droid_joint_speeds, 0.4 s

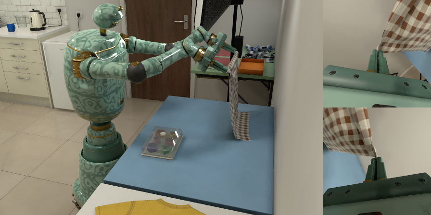R joints 101 20 -78 77 59 -84 -3, 739 -112 1163, 89 -4 -46, 46 -2 89, 2. L joints 84 20 -46 76 43 -89 -20, 761 209 1174, 89 14 -43, -42 -7 -90, 2. Torso joints 299. Base. Camera 830 -1545 1638, -25 87 -43, 96 26 -2

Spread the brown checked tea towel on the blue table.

[-0.06, 0.17, -0.03, 0.48, 0.40, -0.44, 0.33, 0.98, -0.27, 0.14, 0.15, 0.54, 0.42, -0.68, 0.32, 0.97, 0.003, 0.000, 0.000, 0.000]
